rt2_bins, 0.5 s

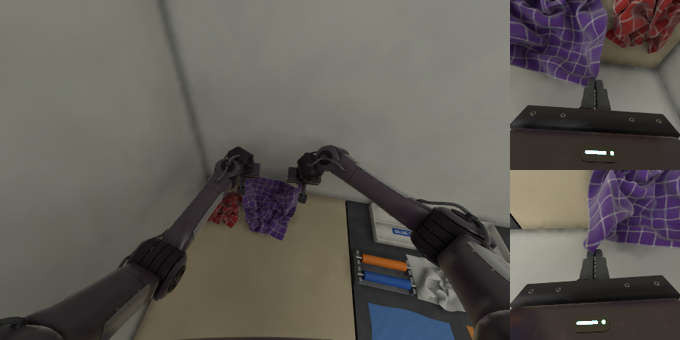R 652 -174 980, 44 -5 -90, 12 99 0, 2. L 684 32 977, 43 -6 -90, 15 99 1, 2. Base. Head 0 49. Camera 139 -1 1640, 66 0 -75, 0 -100 0

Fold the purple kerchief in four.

0 86 106 172 138 98 105 248 108 129 174 139 100 110 248 128 128 128 128 128
